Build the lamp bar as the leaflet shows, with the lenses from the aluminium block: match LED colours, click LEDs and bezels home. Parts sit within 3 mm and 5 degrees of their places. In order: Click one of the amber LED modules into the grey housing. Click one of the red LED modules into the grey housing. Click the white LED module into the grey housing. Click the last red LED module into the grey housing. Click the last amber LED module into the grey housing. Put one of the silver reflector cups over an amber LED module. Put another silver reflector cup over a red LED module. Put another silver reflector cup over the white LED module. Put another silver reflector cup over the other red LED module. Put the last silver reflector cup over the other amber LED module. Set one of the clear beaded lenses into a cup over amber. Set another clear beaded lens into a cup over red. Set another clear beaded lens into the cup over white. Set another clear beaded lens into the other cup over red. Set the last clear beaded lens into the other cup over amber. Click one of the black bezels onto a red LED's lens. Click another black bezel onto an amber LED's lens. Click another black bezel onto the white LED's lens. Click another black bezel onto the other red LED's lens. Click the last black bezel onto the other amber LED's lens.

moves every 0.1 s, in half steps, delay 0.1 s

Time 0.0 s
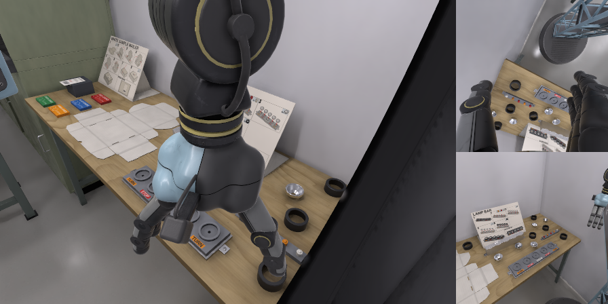C535 R496573306500600500404500529152t500408676i530590678m500590678r470590678e474390303

hold
Ri500503499r500503499
Ri500513494r500513494
Ri500520490r500520490
Ri500528482r500528482
Ri500522485r500522485
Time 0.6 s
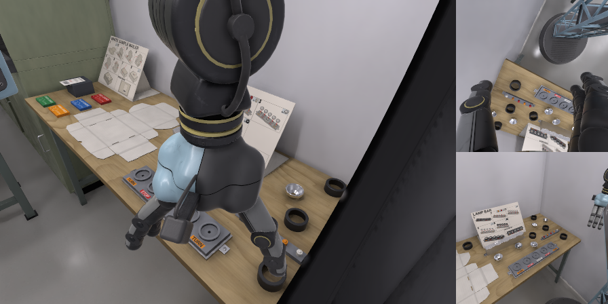C535 R496573306500600500404500529152t500407676i530613666m500590678r470613666e474390303

Ri500515489r500515489
Ri500508494r500508494
hold
hold
Rt500504500m500497500
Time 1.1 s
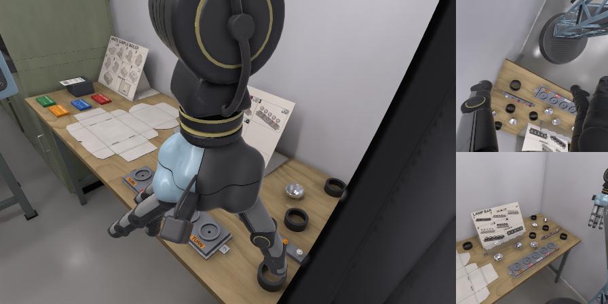C535 R496573306500600500404500529152t500407676i530624658m500590678r470624658e474390303

R500498500t500507500m500493500
Rt500510500m500490500
Rt500511500m500489500
Rt500510499m500490499
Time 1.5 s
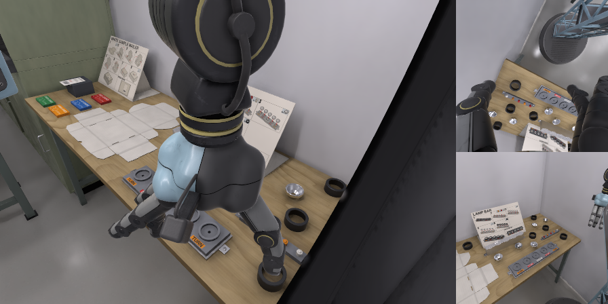C535 R496573306500600500404500529139t500417676i530623658m500580679r470623658e473390303

Rt500508499m500490499
Rt500506499m500490499
Rt500506500m500489500
Rt500507500m500489500
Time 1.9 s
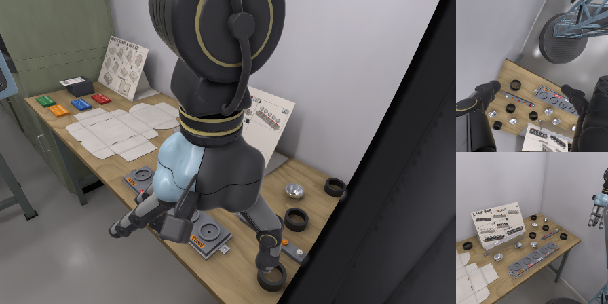C535 R496573306500600500404500529118t500426676i530623658m500567678r470623658e473390303

Rt500508500m500488500
Rt500508500m500488500
Rt500509500m500488500
Rt500509500m500488500
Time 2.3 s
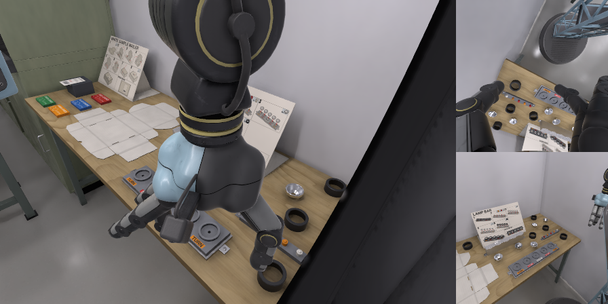C535 R496573306500600500404500529096t500434676i530623658m500553678r470623658e473390303

Rt500509500m500488500
Rt500509500m500488500
Rt500509500m500488500
Rt500509500m500488500
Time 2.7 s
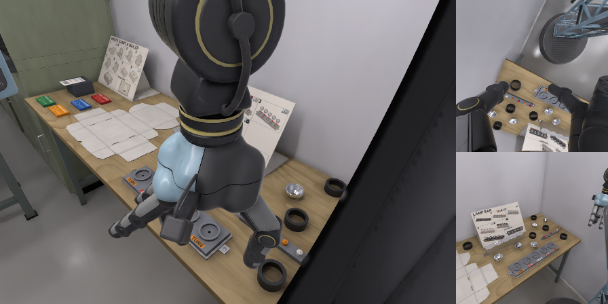C535 R496573306500600500404500529072t500444676i530623658m500539678r470623658e473390303

Rt500510500m500488500
Rt500511500m500488500
Rt500512500m500496500
Rt500512500m500496500
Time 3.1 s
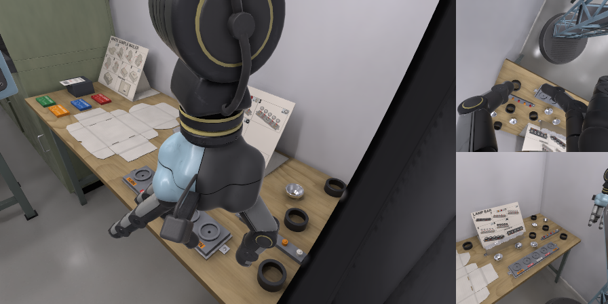C535 R496573306500600500404500529048t500455676i530623658m500526678r470623658e473390303

Rt500512500m500497500
Rt500512500m500497500
Rt500513500
Rt500504499i500500499m500493498r500500499
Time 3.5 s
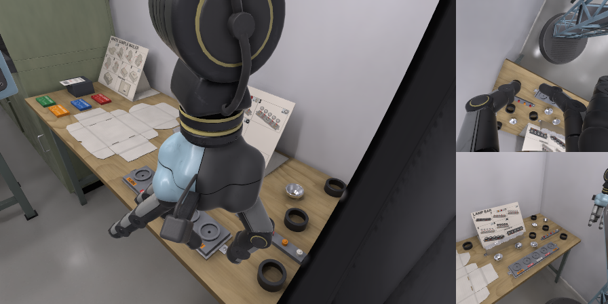C535 R496573306500600500404500529032t500468676i530623658m500524678r470623658e473390303

Rt500512496i500498502m500479493r500498502
Rt500502500i500502498m500501501r500502498
Rt500504499i500503497m500499500r500503497
Rt500499502i500504496m500512504r500504496
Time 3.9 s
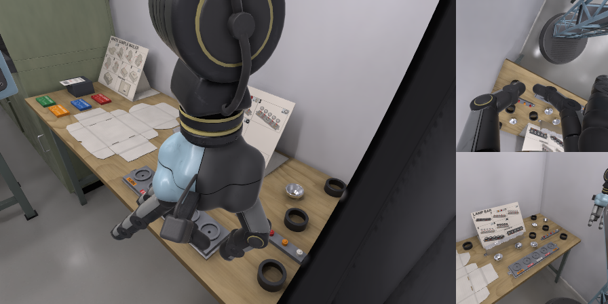C535 R496573306500600500404500529020t500475675i530621660m500517677r470621660e473390303

Ri500504496r500504496
hold
hold
hold
hold
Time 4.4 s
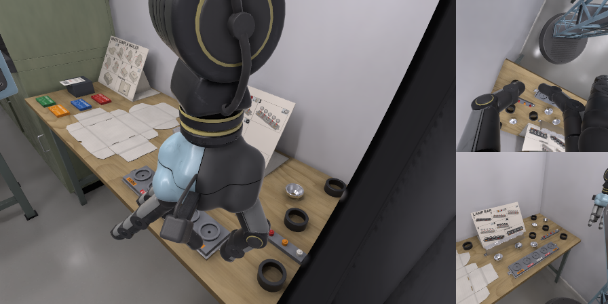C535 R496573306500600500404500529026t500474676i530621660m500523678r470621660e473390303

R500498500
Re490500496
hold
Re484504493
Re482504493
Re477506492
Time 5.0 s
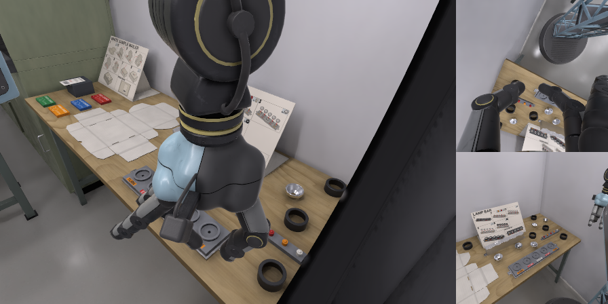C535 R496572306500600500404500529026t500474676i530621660m500523678r470621660e470391302

Re476506490
Re474506489
Re472508486
Re469508486
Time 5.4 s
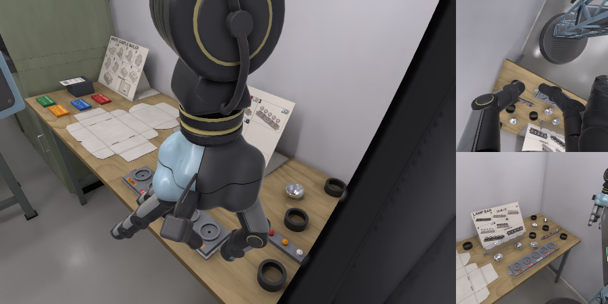C535 R496572306500600500404500529026t500474676i530621660m500523678r470621660e465392300

Re466510486
Re463512489
Re462512488
Re459514488
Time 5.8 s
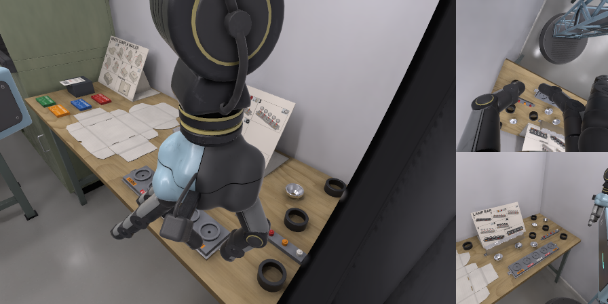C535 R496572306500600499404500529026t500474676i530621660m500523678r470621660e458394298

Re456516491
Re455518492
R500498500e453520494
Re453520496
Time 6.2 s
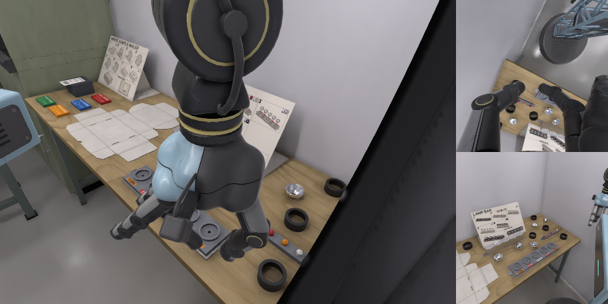C535 R496572306500600499404500529026t500474676i530621660m500523678r470621660e449398296

Re453522499
Re455524501
Re455526503
R501500499e455526506
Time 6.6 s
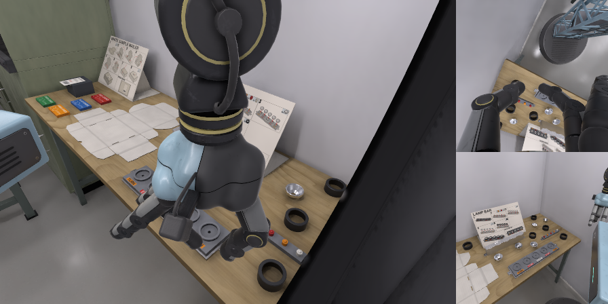C535 R496572306500600500404500529026t500474676i530621660m500523678r470621660e439402297

Re455528509
Re456528511
Re456528513
Re458530515
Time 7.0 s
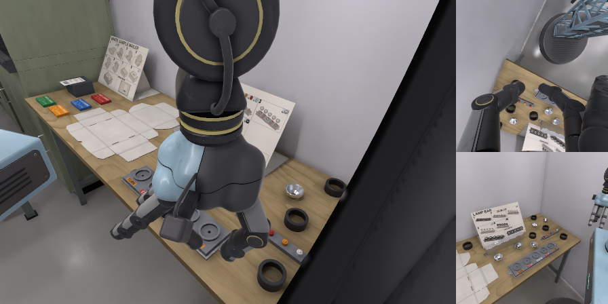C535 R496572306500600500404500529026t500474676i530621660m500523678r470621660e430408299

Re458532518
Re459532519
Re462532519
Re462532519
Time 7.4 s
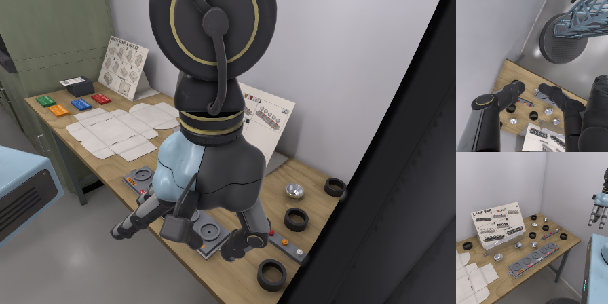C535 R496572306500600500404500529026t500474676i530621660m500523678r470621660e422414303

R501502499e464534520
Re464536520
Re464538520
Re464538523
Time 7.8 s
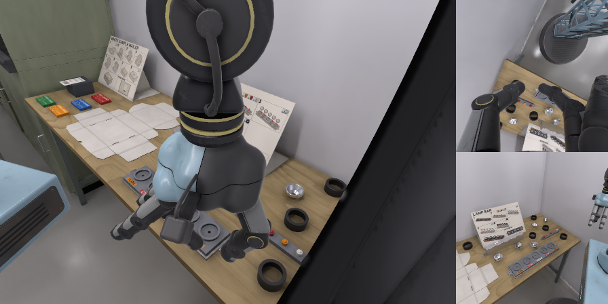C535 R496572306500600500404500529026t500474676i530621660m500523678r470621660e414421307

Re465538522
Re468538522
Re469540520
Re469542520
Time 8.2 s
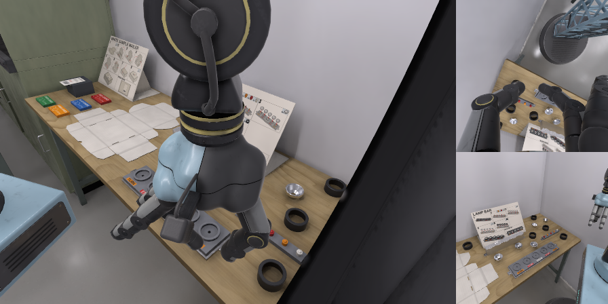C535 R496572306500600500404500529026t500474676i530621660m500523678r470621660e407429312

Re469542520
Re472542520
Re475542517
Re476542516
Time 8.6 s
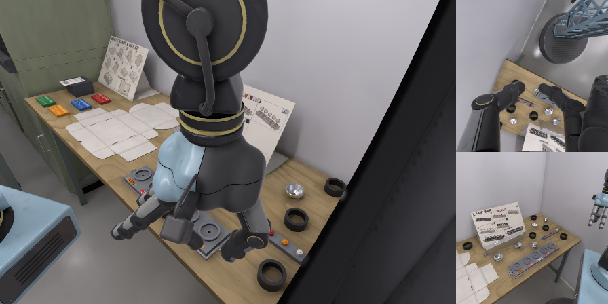C535 R495572306500600500404500529026t500474676i530621660m500523678r470621660e401438316

R500502500e478538514
Re483534512
Re486530509
Re489526509
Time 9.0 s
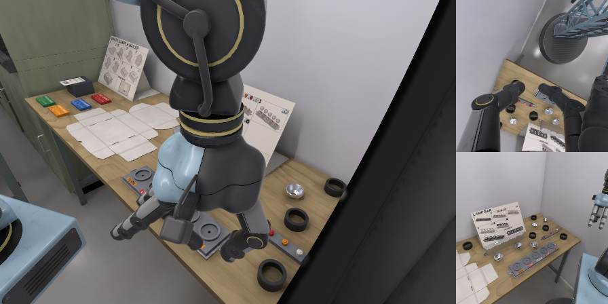C535 R496572306500600500404500529026t500474676i530621660m500523678r470621660e396445319

Re490524507
Re492520506
Re493518504
hold
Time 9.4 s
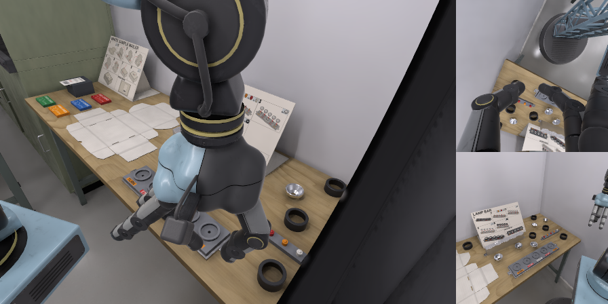C535 R495572306500600500404500529026t500474676i530621660m500523678r470621660e394449321

R501502501e496514504
Re496512504
hold
hold
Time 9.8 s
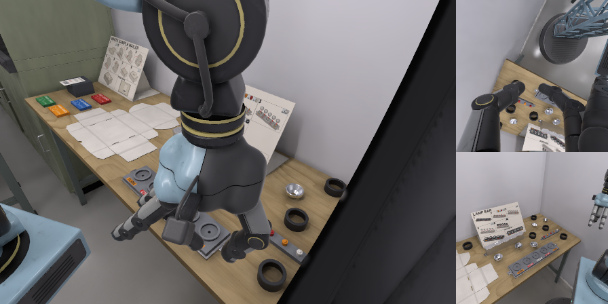C535 R496572306500600500404500529026t500474676i530621660m500523678r470621660e393451321

hold
hold
hold
R506510511500510500500
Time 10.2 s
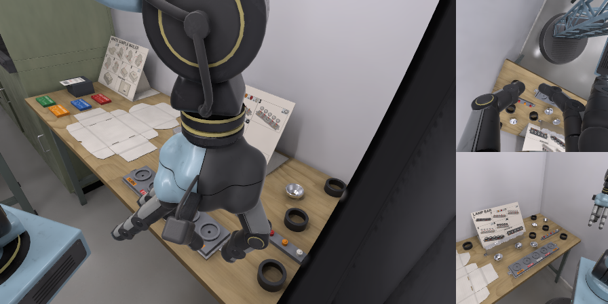C535 R496572306500600500404500529026t500474676i530621660m500523678r470621660e394451321

R512522525500522500500
R518534539500532500500e528502474
R520538545500536500500e534502471
R522542552500540500500
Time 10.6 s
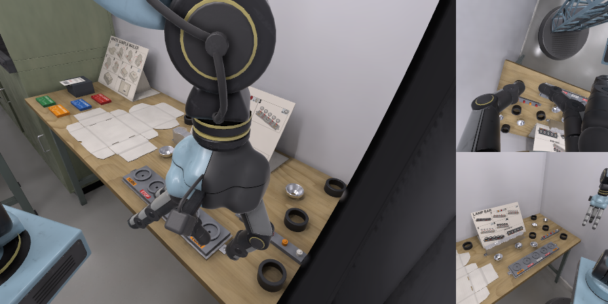C535 R498578312500600500411500545026t500474676i530621660m500523678r470621660e398451317

R525544558500544500500
R525544555500542500500
R522538549501540499500
R522540549501538499500
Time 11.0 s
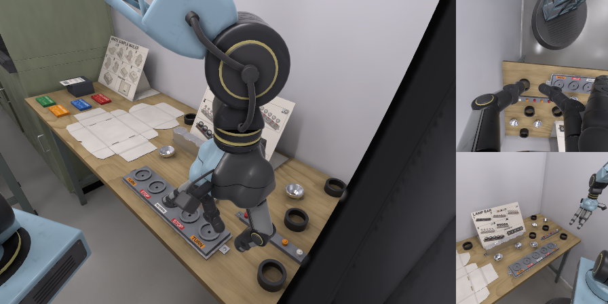C535 R504587324500600500431500573026t500474676i530621660m500523678r470621660e409452314

R522540549501538499500
R522540549501538499500
R522538549501540499500
R522540549501540499500
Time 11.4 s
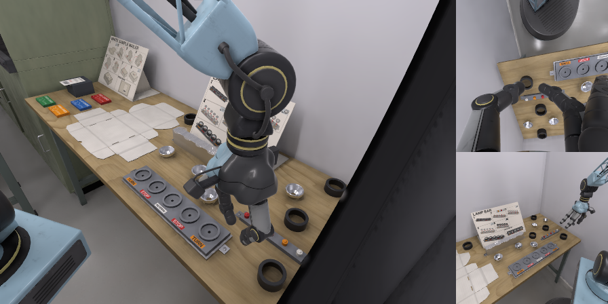C535 R508595333500600500451500587026t500474676i530621660m500523678r470621660e420454312

R522540549500538500500
R522540549500538500500
R522538549501538499500
R522540549501538499500
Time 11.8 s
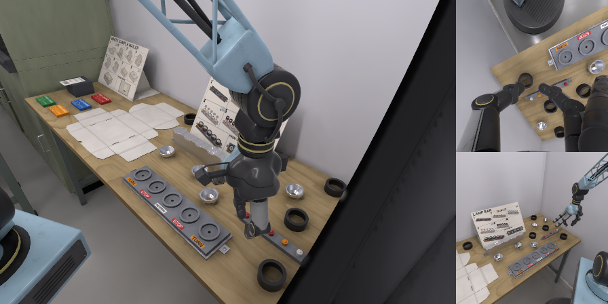C535 R513603343500600500477500597026t500474676i530621660m500523678r470621660e432457313

R522538549501538499500
R521540551501540499500
R522540549501540499500
R520538548500538500500
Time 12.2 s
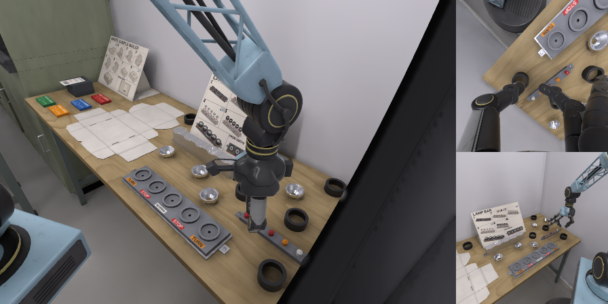C535 R517611353500600500505500600026t500474676i530621660m500523678r470621660e443461317

R522538549500538500500
R522540549501538499500
R521540551501538499500
R521540548501538499500
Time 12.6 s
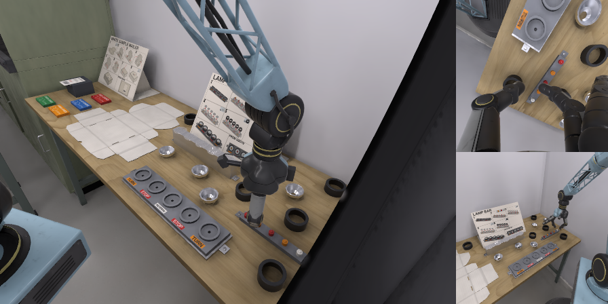C535 R522619363500600500531500595026t500474676i530621660m500523678r470621660e453466324

R522542549501540499500
R521544548501540499500
R520544545499536499500
R518550539499524499500
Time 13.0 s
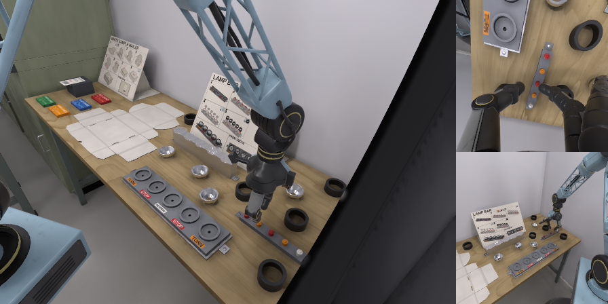C535 R526628372500600500556500583026t500474676i530621660m500523678r470621660e461472333

R515556537501512499500
R507552521501504499500
R504538507
R500520500
